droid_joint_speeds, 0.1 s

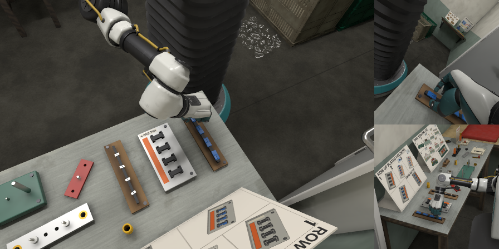R joints 4 43 96 82 -88 -75, 371 -341 37, 0 6 -100, 15 99 6, 12, tips 15 28 124, 15 65 125, 6 44 74, -10 40 66, -22 39 60. Torso joints 397. Base. Camera 625 -629 684, -33 35 -88, 62 78 8

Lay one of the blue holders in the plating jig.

[-0.03, -0.05, -0.04, -0.05, 0.06, -0.02, 0.88, 0.000, 0.000, 0.000, 0.000, 0.000, 0.000, 0.000, 0.000, 0.000, 0.000, 0.000, 0.000, 0.000, 0.000, 0.000, 0.000, 0.000, 0.000, 0.00]
